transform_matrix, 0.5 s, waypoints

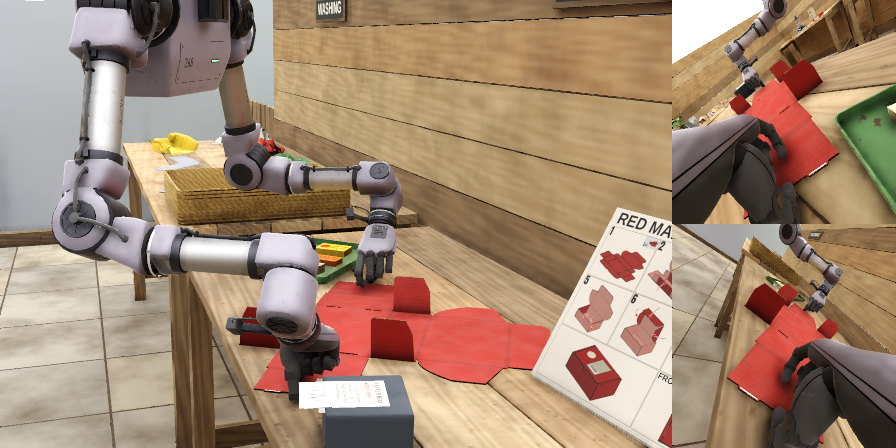R 351 -290 2, 0 12 -99, 0 99 12, 20, tips 15 21 110, 23 68 109, 5 43 74, -11 40 66, -27 37 60. L 351 236 2, 0 -13 -99, 0 99 -13, 18, tips 15 -22 110, 23 -68 109, 5 -43 74, -11 -40 66, -27 -38 59. Base. Camera 653 -1371 523, -22 95 -23, 97 23 1
right matrix: -1.000 0.002 -0.002 0.351 0.001 0.992 0.124 -0.290 0.002 0.124 -0.992 0.002; gripper: 0.020; thumb: 0.015 0.021 0.110; index: 0.023 0.068 0.109; middle: 0.005 0.043 0.074; ring: -0.011 0.040 0.066; little: -0.027 0.037 0.060
left matrix: -1.000 0.001 0.002 0.351 0.001 0.992 -0.128 0.236 -0.002 -0.128 -0.992 0.002; gripper: 0.018; thumb: 0.015 -0.022 0.110; index: 0.023 -0.068 0.109; middle: 0.005 -0.043 0.074; ring: -0.011 -0.040 0.066; little: -0.027 -0.038 0.059
base: 0.000 0.000 0.000

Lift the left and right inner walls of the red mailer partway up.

right matrix: -1.000 0.002 0.001 0.349 0.003 0.975 0.221 -0.268 -0.001 0.221 -0.975 0.048; gripper: 0.007; thumb: 0.015 0.028 0.108
left matrix: -1.000 -0.001 -0.002 0.349 0.000 0.977 -0.215 0.215 0.002 -0.215 -0.977 0.048; gripper: 0.008; thumb: 0.015 -0.028 0.108; index: 0.023 -0.068 0.110; ring: -0.011 -0.040 0.065
